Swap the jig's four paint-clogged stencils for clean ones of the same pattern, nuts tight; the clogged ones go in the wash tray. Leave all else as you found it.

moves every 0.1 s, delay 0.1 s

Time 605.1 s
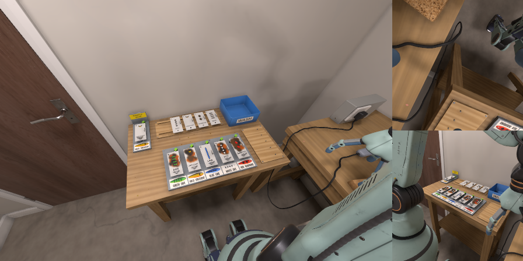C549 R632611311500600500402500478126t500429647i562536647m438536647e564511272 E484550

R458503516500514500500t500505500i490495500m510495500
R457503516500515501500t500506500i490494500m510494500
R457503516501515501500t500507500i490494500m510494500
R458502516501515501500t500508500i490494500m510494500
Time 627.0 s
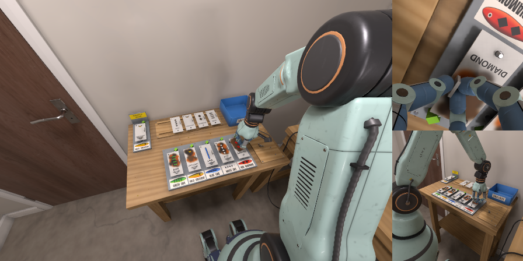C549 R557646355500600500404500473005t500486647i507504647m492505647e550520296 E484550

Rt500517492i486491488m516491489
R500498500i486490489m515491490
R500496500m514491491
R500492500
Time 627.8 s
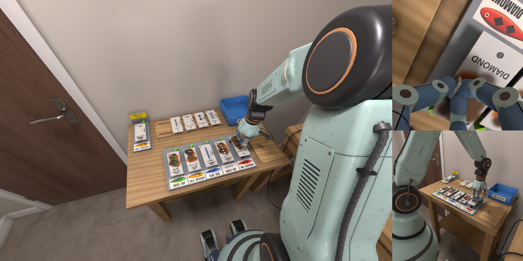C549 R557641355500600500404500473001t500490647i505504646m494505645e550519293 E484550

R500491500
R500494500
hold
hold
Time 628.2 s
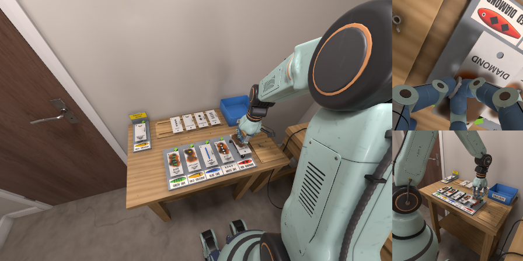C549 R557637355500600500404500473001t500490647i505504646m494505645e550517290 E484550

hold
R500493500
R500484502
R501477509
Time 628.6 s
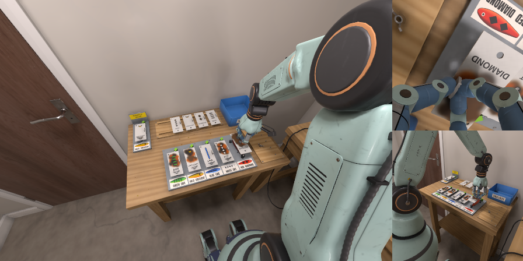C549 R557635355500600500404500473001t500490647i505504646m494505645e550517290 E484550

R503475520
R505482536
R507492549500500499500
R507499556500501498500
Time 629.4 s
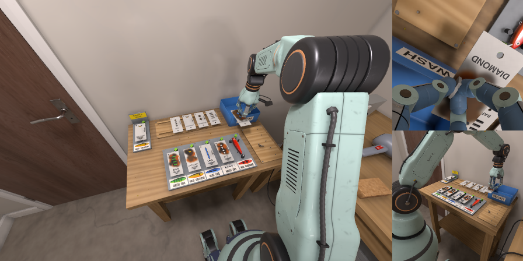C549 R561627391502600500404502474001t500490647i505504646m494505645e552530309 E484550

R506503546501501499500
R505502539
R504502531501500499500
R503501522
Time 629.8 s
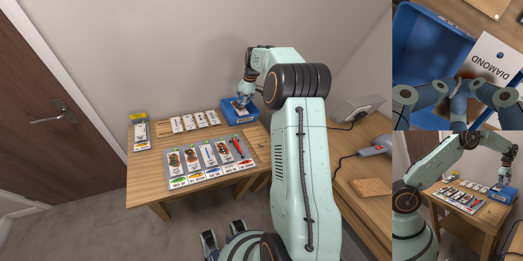C549 R564628409504600500403503475001t500490647i505504646m494505645e554547323 E484550

R502501514501500499500
R501500507
hold
hold
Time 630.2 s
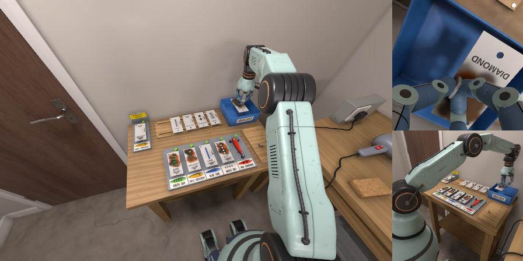C549 R565628414505600500403505475001t500490647i505504646m494505645e555555328 E484550

hold
R503505501
R507512502
R508522503
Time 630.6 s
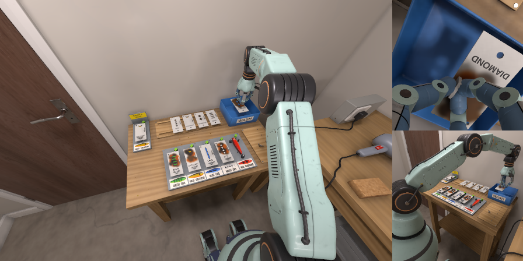C549 R565630415505600501403505475001t500490647i505504646m494505645e555556329 E484550

R507529502
R505533501
R502534500
R500530500
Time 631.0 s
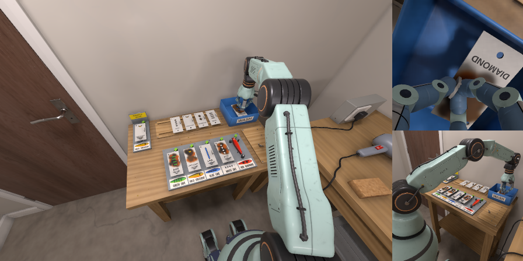C549 R568643416505600500403505475001t500490647i505504646m494505645e557560331 E484550

R500524500
R500517500
R500510500
R500505500
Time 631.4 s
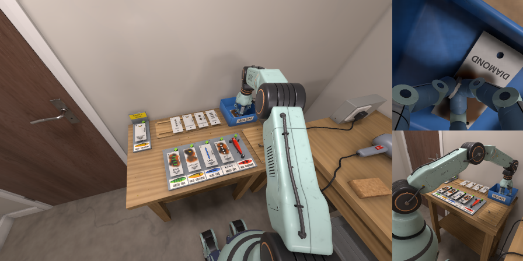C549 R568652416505600501403505475001t500490647i505504646m494505645e557564333 E484550

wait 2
R500502500t500507497i493495496m507495496
Rt500499500i499500500m501500500
R500501500t500498500i502501500m498501500
R500500500t500496500i504502500m496502500
R500493500t500494499i507504500m494503500
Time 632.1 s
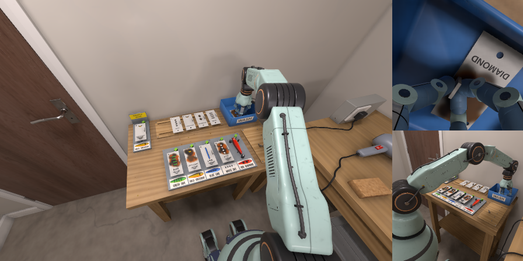C549 R568652416505600501403505475003t500488647i506505646m493505646e557564333 E484550

R500482500t500493500i508503501m494503501
R500468500t500497500m495502501
R499458500
R491453498
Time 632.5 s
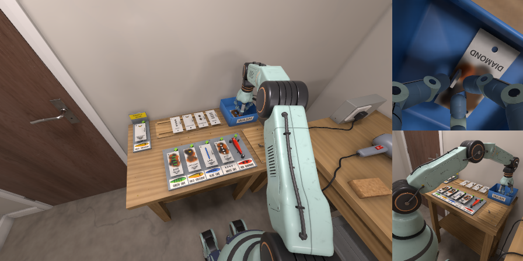C549 R568645416505600501403505475017t500481647i513508646m487508646e557561331 E484550

R480455496
R462472493500500501500i501500500m499500500
R446491491
R441500490499499502500
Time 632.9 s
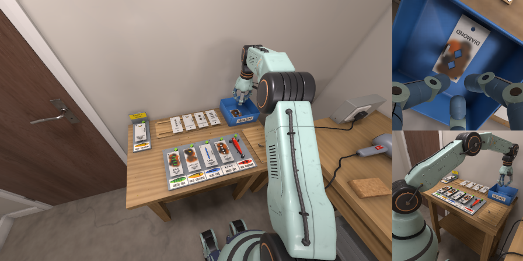C549 R559627414504600501403504475018t500482647i515509647m486508646e552553327 E484550

R440500489
R440500489499500502500
R440501489500500502500
R443506489
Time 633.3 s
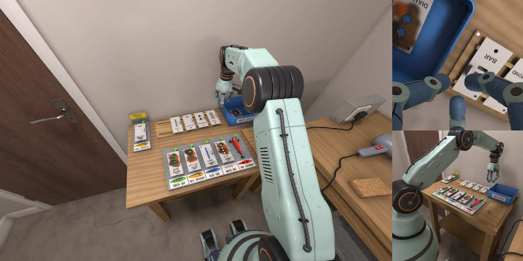C549 R533627409502600500403502474019t500482647i515508647m485508646e541549324 E484550

R451512491500499502500
R468520494
R484526497
R495524499
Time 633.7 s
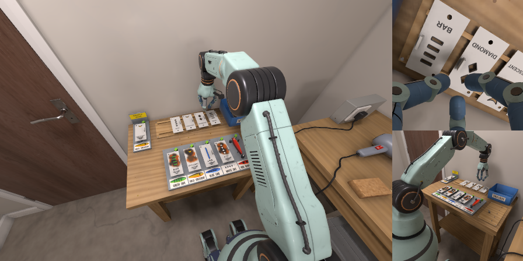C549 R513632405500600501404501473019t500482647i515509647m485508646e532550323 E484550

R499516500
R500508500
hold
hold
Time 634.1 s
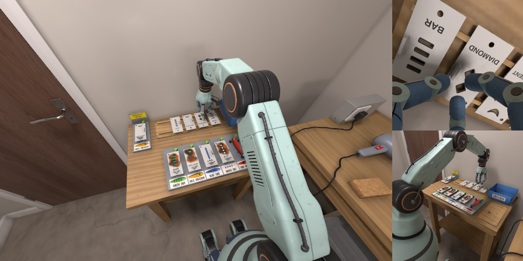C549 R511640405500600500404500473019t500482647i515509647m485508646e531552324 E484550

hold
R500505499
R500511499
R500514500499500500500
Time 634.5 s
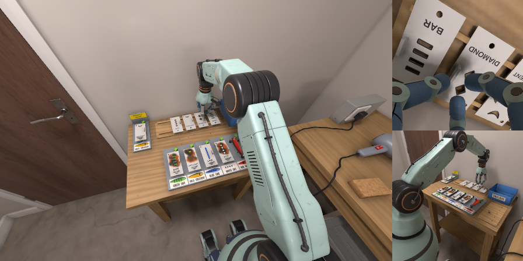C549 R511641405500600500404500473019t500482647i515509647m485508646e531552324 E484550

R500514500
R500513500
R500510500
R500505500
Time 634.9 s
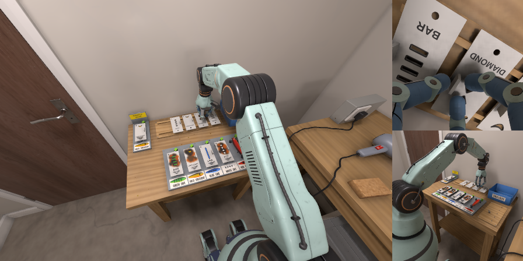C549 R511647405500600499404500473019t500482647i515509647m485508646e531555326 E484550

hold
hold
Rt500505500i496498500m504498500
hold
Rt500505500i496498500m504498500
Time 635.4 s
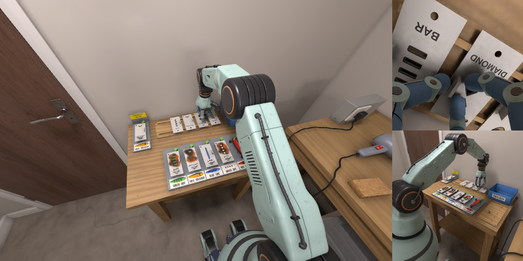C549 R511648405500600500404500473018t500483647i515508647m485508646e531556326 E484550

Rt500506500i495497500m504498500
Rt500505500i495497500m504498500
Rt500501500i495497500m504497500
Ri500500499m505497500
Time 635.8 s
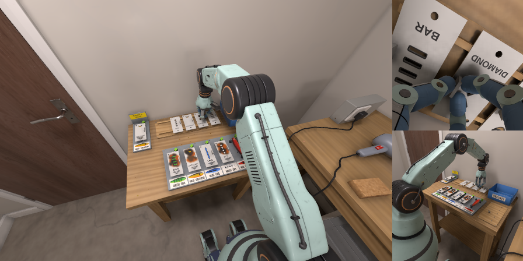C549 R511648405500600500404500473007t500489648i510506647m490507647e531556326 E484550

Rm505496499
Rt500503499i497498499m502498499
Rt500509496i491494496m506496495
Rt500513494i485491492m511493492
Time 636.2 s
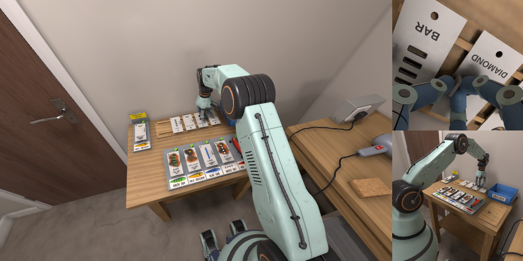C549 R511648405500600500404500473005t500488648i509506647m493505647e531556326 E484550

Rt500516492i483489489m516490489
Ri485489490
R500497500t500514492i486489490m515489490
R500495500m514489490
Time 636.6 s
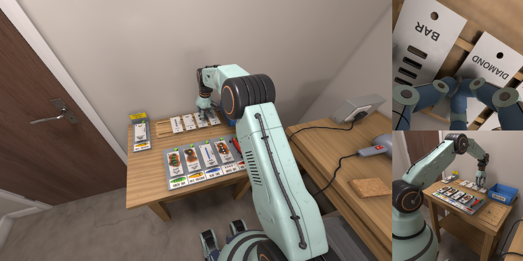C549 R511648405500600500404500473001t500490647i505505646m494505646e531556326 E484550

R500492500
R500490500
R500488500
R500489500
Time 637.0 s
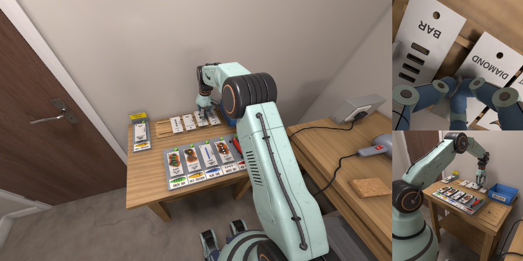C549 R511645405500600500404500473001t500490647i506505646m494505646e531554325 E484550

R500491500
R500493500
hold
Ri487488490m513489490
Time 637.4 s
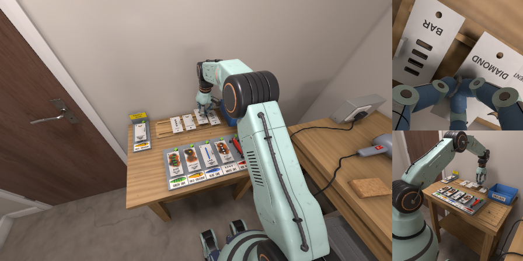C549 R511641405500600500404500473001t500490647i506505646m494505646e531553325 E484550

hold
hold
R501492499
R504484496
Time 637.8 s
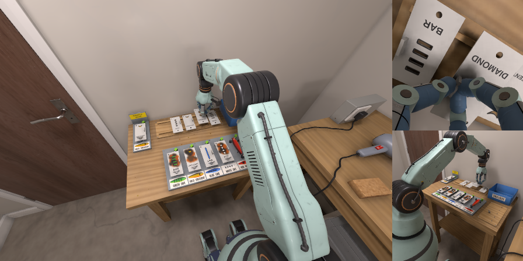C549 R511640405500600500404500473001t500490647i506504646m494504646e531553324 E484550

R515484484
R527488471
R536493461500500499500i487488489m512488490
R541497456
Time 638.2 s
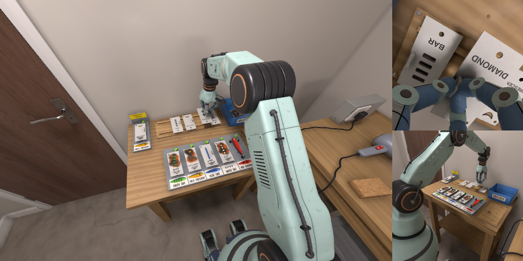C549 R517634398500600500404500473001t500490647i506504646m494504646e535543318 E484550

R542499454499499499500
R542500454
R542500454499499498500
R541500454
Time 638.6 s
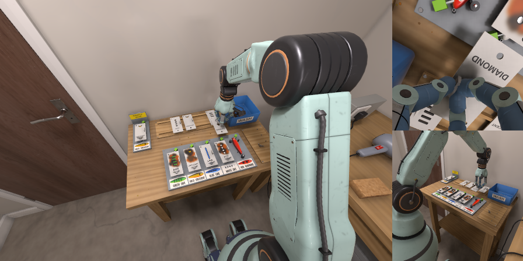C549 R536634378501600500404501472000t500489647i505504646m494503646e543527304 E484550

R539500456498500498500
R536502461t499515492i488488490m511489491
R526511471499499499500
R516519482
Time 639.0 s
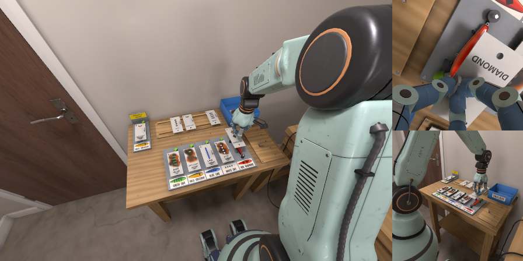C549 R553634360503600499404502472000t500489647i505504646m494503646e548518292 E484550

R508519492
R502514498
R500507500
hold
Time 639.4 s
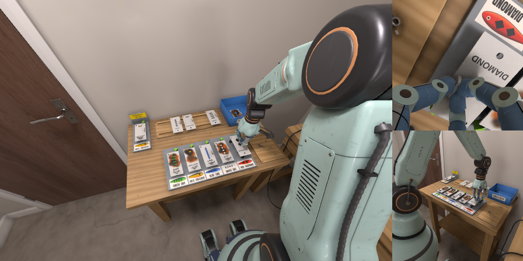C549 R557642355503600499404503471001t500489647i505504646m494503646e549519293 E484550

hold
R500500500
hold
R499501500500500498500t499515492i489487491m511489492
R498502501501499497500
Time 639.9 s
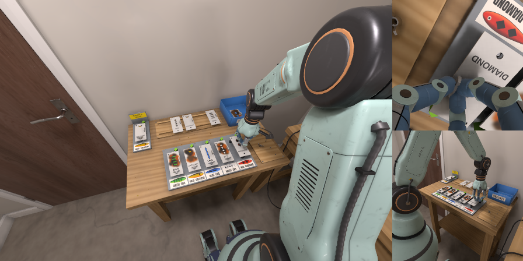C549 R557642355504600499404503471001t500489647i505504646m494503646e549519294 E484550

R498502501
R499502500501500499500
R500503500
R500504500
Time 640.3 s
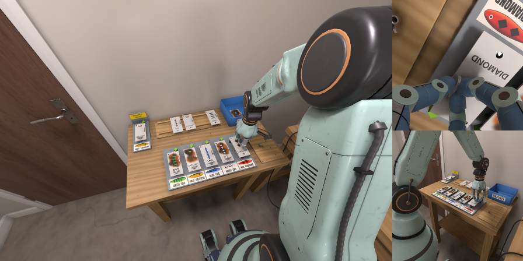C549 R557643355506600500405506471001t500489647i506504646m494503646e548519294 E484550

R500504500
R501503500
R501503500
R500504500
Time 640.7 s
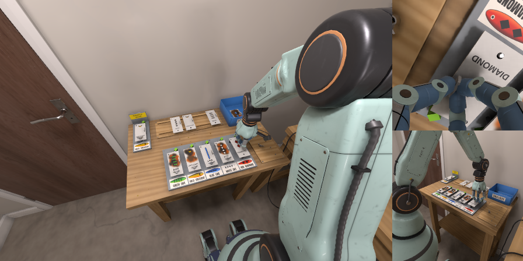C549 R557645355506600500405506471001t500489647i506504646m494503646e549520295 E484550

R500504500
R500503500
R500502500
Rt499515492i490487491m510489492
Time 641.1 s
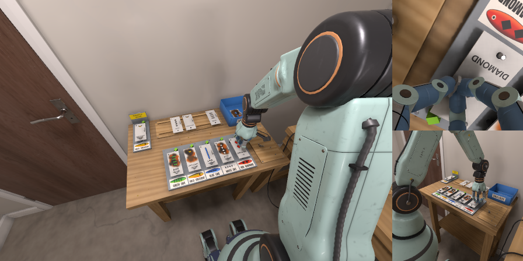C549 R557646355506600500405506471001t500489647i506504646m494503646e549520296 E484550

Rt499516491
Rt499516491
Rt499512494i492492494m508492495
Rt500504498i497497498m502497498
R500500500t500499500i501500500m499501500
Rt500497500i503501500m497501500
R500500500t500495500i504502500m496502500
Rt500484499i517509500m484509500
R500498500i517509500m484509500
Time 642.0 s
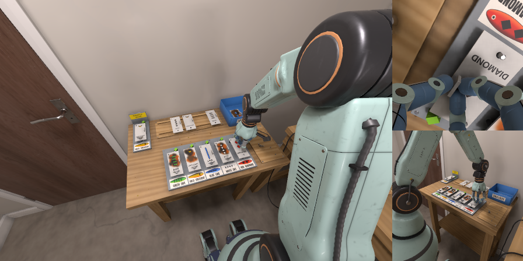C549 R557646355506600500405506471008t500484647i509506646m491505646e549520296 E484550

R500493500500500501500t500492499i512507500m489507500
R500489500500500502500i505503500
R501487500500500503500
R501486500500500503500
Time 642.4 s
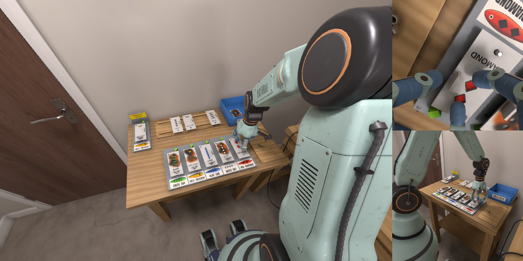C549 R557643355504600500404504471036t500473646i523513646m478513646e549519294 E484550

R500488501500500503500
R500492501500500503500
hold
R500499500
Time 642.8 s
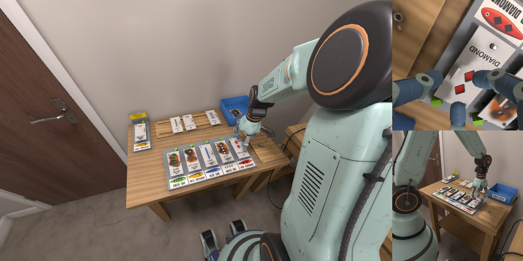C549 R557638355500600501404500471036t500474646i523513646m478513646e550518291 E484550

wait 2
Ri500500501
Rt500492503i507504503m493504503
Rt500474505i522513505m477513505
Rt500460504i538522503m461522503
Rt500455498i541524498m459524498
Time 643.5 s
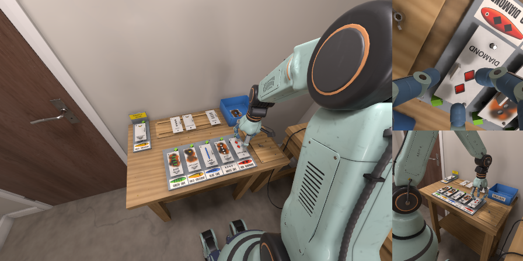C549 R557638355500600500404500471052t500465649i529517649m471517649e550517291 E484550

Ri530517495m470517495
Rt500480495
hold
hold
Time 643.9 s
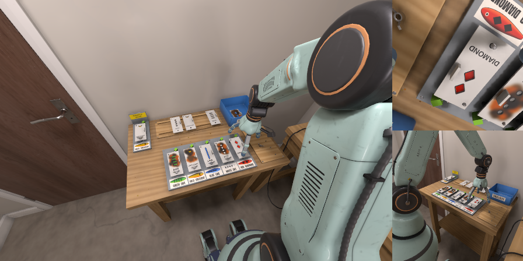C549 R557638355500600500404500471142t500421648i569540648m431540648e550517291 E484550

Rt500499500
R501500500500502500500t500512500i491495500m509495500
R503500500500507500500t500514500i490494500m510494500
R506500500500517500500i491494500m510494500
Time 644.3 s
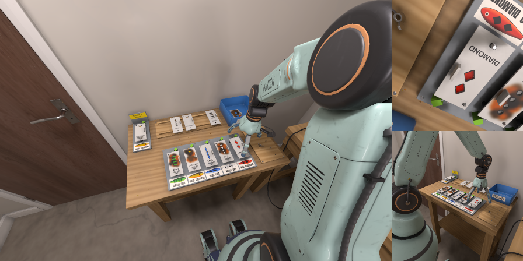C549 R557638355500600500404500472142t500419647i569540647m431540647e550517291 E484550

R508501500500528500500t500508499i491495499m509495499
R510501500500536500500t500506500i491495500m509495500
R513500501500540500500t500506500i491495500m509495500
R515500501500541500500t500506500i490494500m510494500
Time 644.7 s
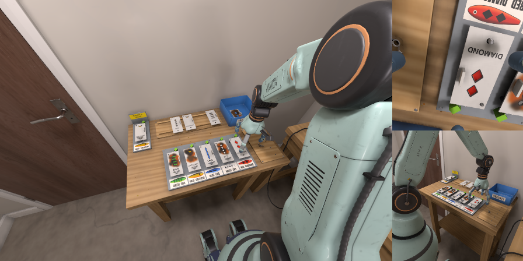C549 R560638355500600500401500510114t500434646i556532647m444532647e551518291 E484550

R517501501500542500500t500507500i490494500m510494500
R519501501500542500500t500507500i490494500m510494500
R521501501500541500500t500508500i490494499m510494499
R522502501500541500500t500508500i490494495m510494495
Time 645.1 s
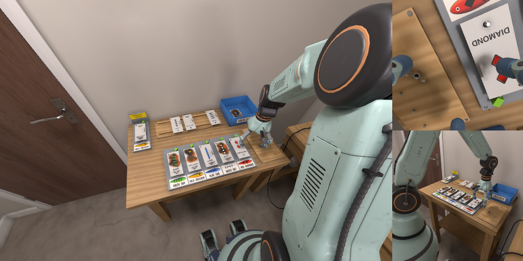C549 R567639356500600500425500567091t500441647i545526647m455526647e553518292 E484550

R522503502500542500500t500509500i490494491m510494491
R520504501500542500500t500509500i488493487m512493487
R518505501500542500500t500511495i490494490m510494490
R515507501500542500500t500512491i490495494m510495494
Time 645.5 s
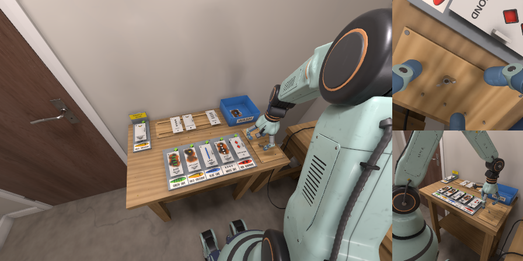C549 R577640356500600500479500598064t500452647i531518639m469518639e557520294 E484550

R511509501500542500500t500512489i492496498m508496498
R508510500500537500500t500513490i495497499m505497499
R504510500500530500500t500510494i497498500m503498500
R501509500500521499500t500507497
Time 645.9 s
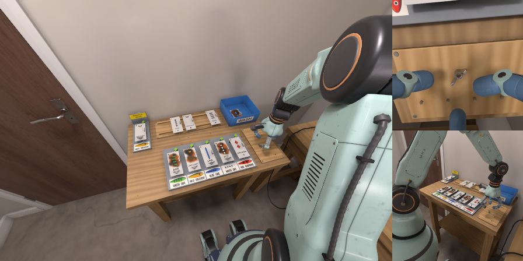C549 R582643356499600500539500592039t500467636i521513633m479512633e559522297 E484550

R500508500500511499500t500505499
R500506500t500504500
R500504500t500494501i497498498m503498498
R500503500t500502500i499500500m501500500
